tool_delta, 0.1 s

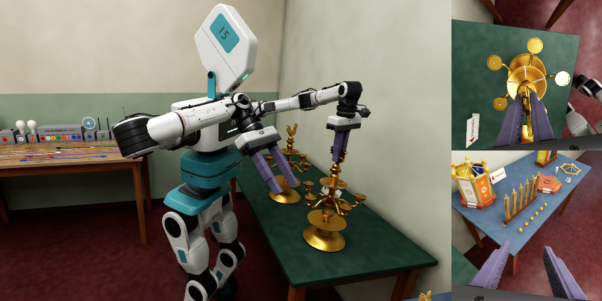R 162 316 609, 48 71 -52, -74 0 -67, 59. L 442 361 932, 0 100 0, -90 0 -44, 13. Base. Camera 741, 1 34 94, 100 -2 0

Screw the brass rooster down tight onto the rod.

R500500500 L499500500500500499540 B500500500
